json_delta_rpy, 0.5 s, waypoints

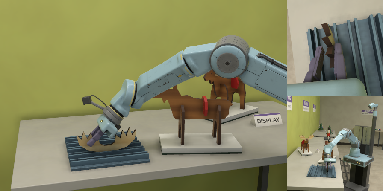R 824 123 64, 56 43 -71, 60 -80 0, 22. Base. Camera 254 1091 478, 36 -90 -24, -93 -37 0

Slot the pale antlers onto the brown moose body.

{"arm": {"position": {"x": 4.0, "y": 5.4, "z": -10.6}, "rotation": {"roll": 0.2, "pitch": 0.3, "yaw": 0.7}}, "base": {"forward": 0.1, "left": 0.2, "turn_left": 0.0}}
